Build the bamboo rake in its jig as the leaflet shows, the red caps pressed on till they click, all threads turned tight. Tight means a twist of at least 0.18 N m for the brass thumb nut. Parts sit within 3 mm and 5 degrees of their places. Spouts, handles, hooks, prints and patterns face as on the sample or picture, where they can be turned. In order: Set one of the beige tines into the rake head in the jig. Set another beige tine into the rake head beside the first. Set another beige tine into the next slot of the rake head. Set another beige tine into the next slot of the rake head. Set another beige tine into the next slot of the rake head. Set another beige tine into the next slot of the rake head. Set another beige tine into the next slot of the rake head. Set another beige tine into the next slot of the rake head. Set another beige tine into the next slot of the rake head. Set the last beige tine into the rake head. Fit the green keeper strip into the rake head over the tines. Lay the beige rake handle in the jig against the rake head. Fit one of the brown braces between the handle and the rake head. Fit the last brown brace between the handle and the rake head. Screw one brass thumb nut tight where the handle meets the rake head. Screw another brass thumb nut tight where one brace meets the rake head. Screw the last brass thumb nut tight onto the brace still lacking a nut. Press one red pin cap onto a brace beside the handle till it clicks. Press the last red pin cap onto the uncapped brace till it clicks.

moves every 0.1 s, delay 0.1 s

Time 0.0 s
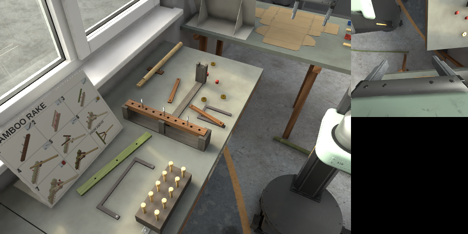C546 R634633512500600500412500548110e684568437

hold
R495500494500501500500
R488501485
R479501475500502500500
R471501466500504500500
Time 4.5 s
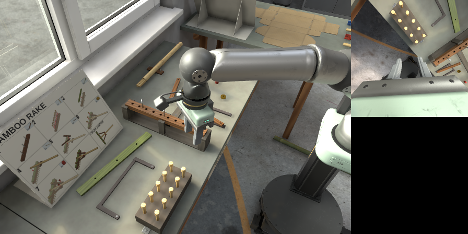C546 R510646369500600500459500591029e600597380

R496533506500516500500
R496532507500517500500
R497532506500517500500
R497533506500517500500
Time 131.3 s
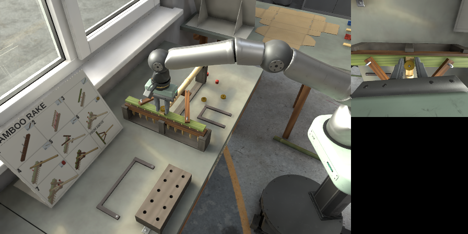C546 R486689438500600500407500538027e575618427

R507500504
R506500510
R504500509
hold
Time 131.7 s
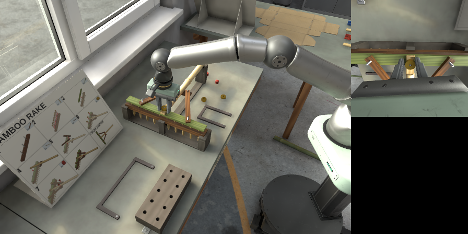C546 R488689440500600500407500538028e576615427

hold
hold
R504500506
R506499512
R502499511
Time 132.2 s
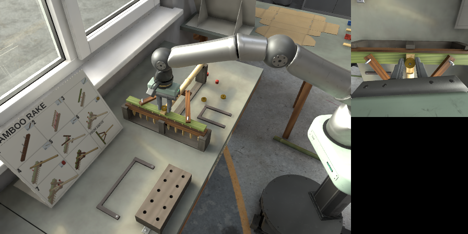C546 R488689441499600500407500538028e577614428

R496500505
R493501496
R493500489
R492500485
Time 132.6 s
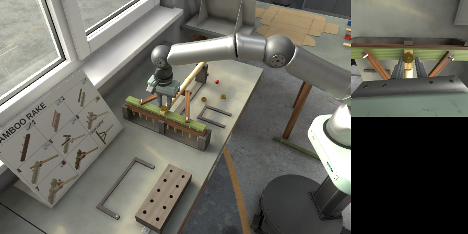C546 R488689444500600500408500538028e576616429

R493501485
R498500489
R504500495
R507500504
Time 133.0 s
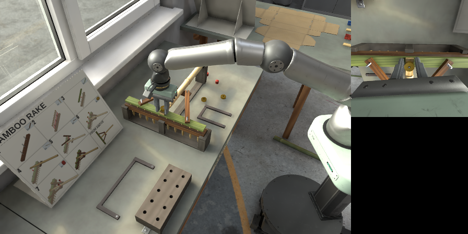C546 R486689438500600500407500538027e575618427

R507500511
R507500515
R507500515
R502501511
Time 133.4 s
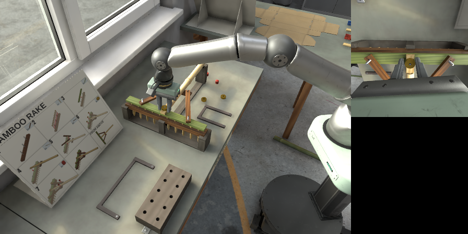C546 R488689442499600500407500538028e577614428

R496500505
R493500496
R493500489
R492500485
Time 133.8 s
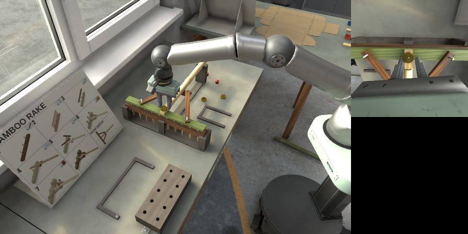C546 R488689444500600500408500538028e576616430

R493501485
R498501489
R504500495
R507499504
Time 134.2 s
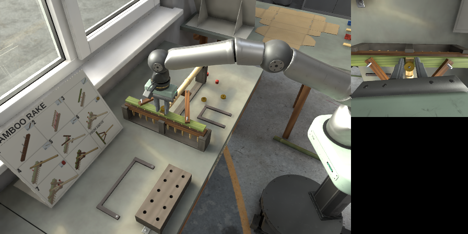C546 R486689438500600500407500538027e575618427

R507499511
R507501515e503494503
R506501515
R501501510
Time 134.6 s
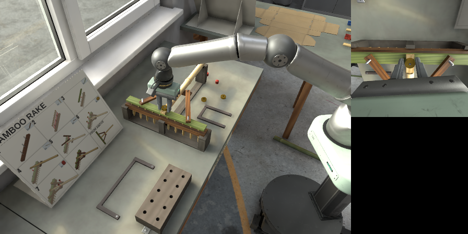C546 R488689442499600500407499538028e577614428

R496500505
R493500495
R493500488
R493500485
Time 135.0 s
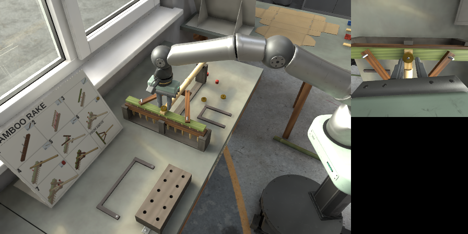C546 R488689444500600500407500538028e576616429

R493500486
R498500490
R504500495
R507500503
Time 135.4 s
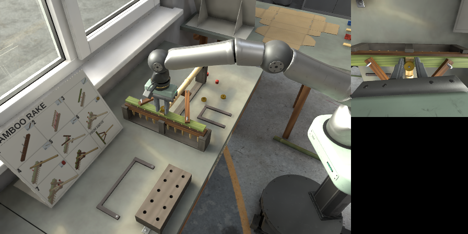C546 R486689438500600500407500538027e575618426

R507500511
R507501515
R507501515
R502500510
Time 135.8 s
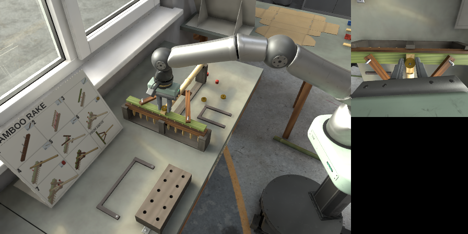C546 R488689442499600500407500538028e577614428

R496500505
R493500496
R493500489
R493501485
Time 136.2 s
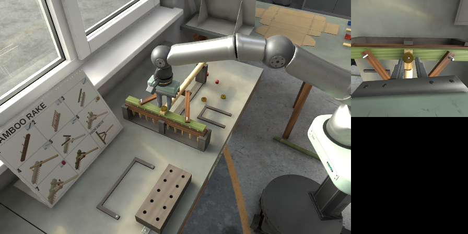C546 R488689444500600500408500538028e576616429

R493501485
R498500490
R504500495
R507500504
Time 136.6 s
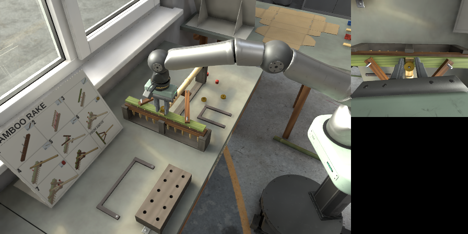C546 R486689438500600500407500538027e575618426

R506500510
R505500509
hold
hold
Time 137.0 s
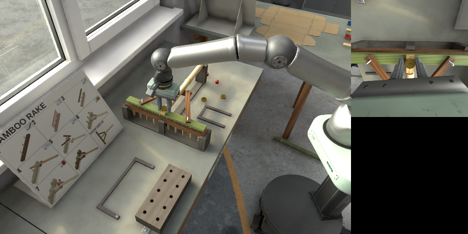C546 R488689441499600500407500538028e576615427

hold
R504500507
R506500512
R502500511
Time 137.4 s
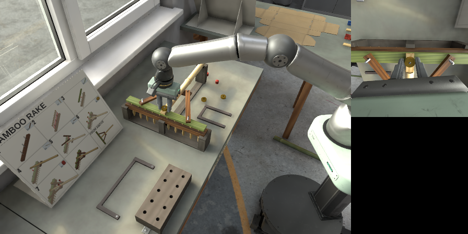C546 R488689441499600500407499538028e577614428

R496500505
R493501496
R493500489
R492500485
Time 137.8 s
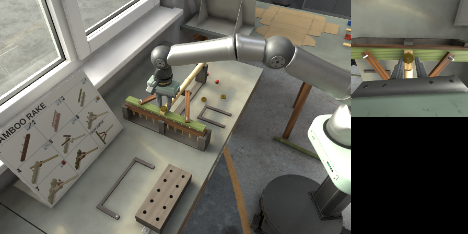C546 R488689443500600500408500538028e576616429

R493501485
R498501490
R504500495
R507499504
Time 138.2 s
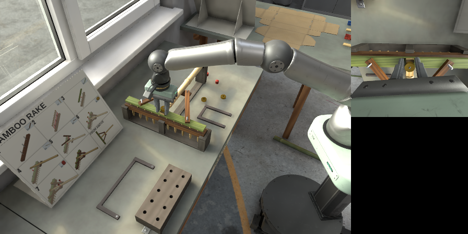C546 R486689438500600500408500538027e575618426

R507499511
R507501515
R506500515
R502501511
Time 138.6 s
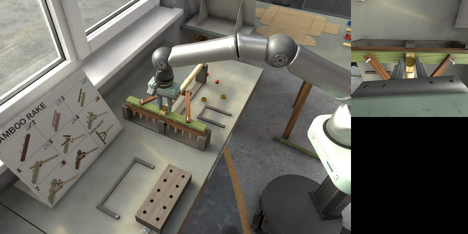C546 R489689442499600500407499538028e577614428

R496501505
R493500496
R493500489
R493500485
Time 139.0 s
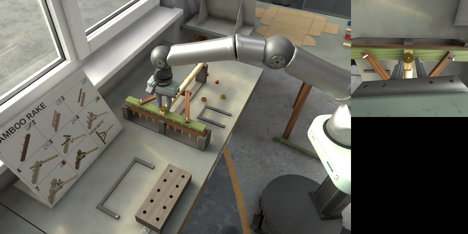C546 R488689443500600500408500538028e576616429

R493501485
R498500489
R504500495
R507499504
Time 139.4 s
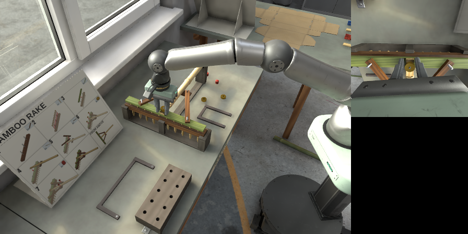C546 R486689438500600500408500538027e575618426

R507500511
R507500515
R507500515
R502501511
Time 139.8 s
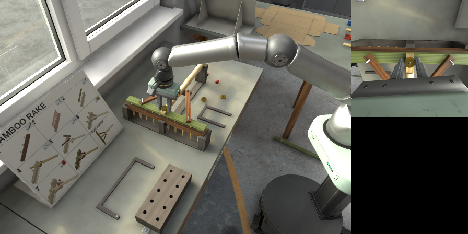C546 R489689442499600500407500538028e577614428

R495500505
R493501496
R493500489
R492500485
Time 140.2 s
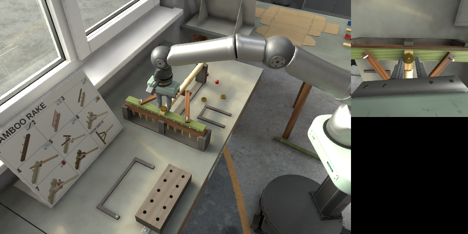C546 R488689443500600500407500538028e576616429

R493501485
R498501490
R504500496
R507499504
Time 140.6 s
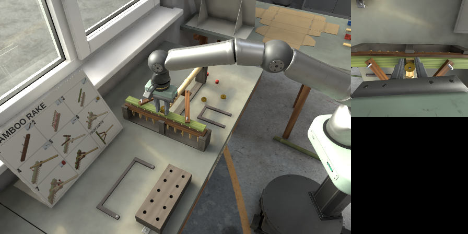C546 R486689438500600500408500538027e575618427

R507500511
R507501515
R506500515
R501500510
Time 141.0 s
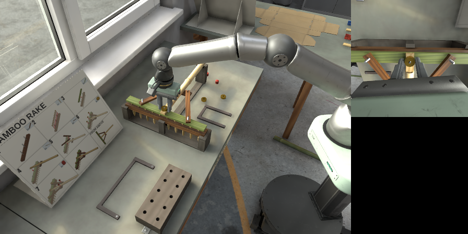C546 R489689443500600500408500538028e577614428

R496500504
R493501496
R493500489
R492500485
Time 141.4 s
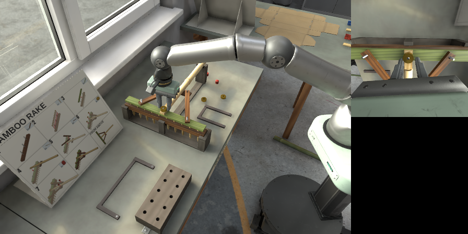C546 R488689443500600500408500538028e576616429

R493500485
R498500490
R504500495
R507500504
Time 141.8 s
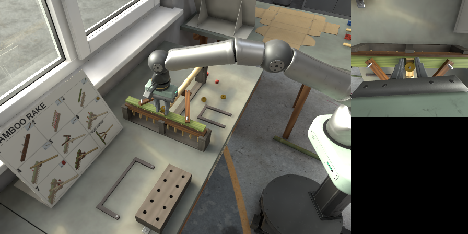C546 R486689438500600500408500538027e575618427

R506500510
R504501509
hold
hold
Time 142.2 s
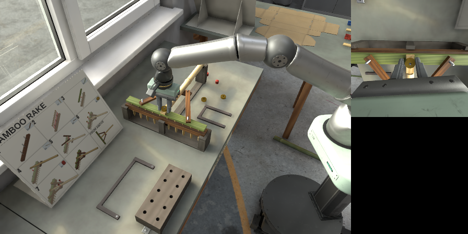C546 R488689441500600500407500538028e576615428

hold
R504500506
R506500512
R502500511
R496500505
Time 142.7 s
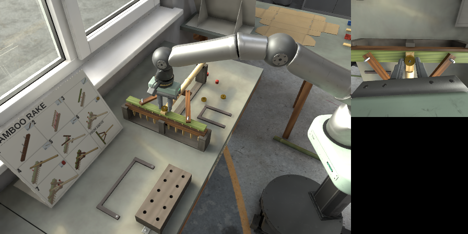C546 R489689443499600500408499538028e577613429

R493501496
R493500489
R492500485
R493501485
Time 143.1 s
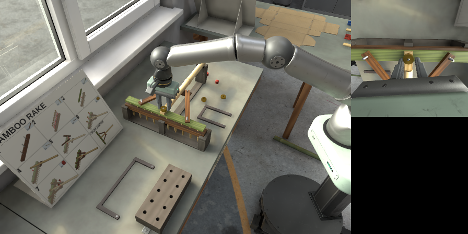C546 R487689442500600500408500538028e575617429

R498500489
R503500495
R507500504
R507500511
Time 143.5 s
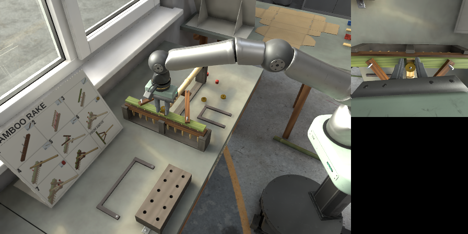C546 R487689438500600500408500538027e575617427

R507500515
R506500515
R502500511
R496500505
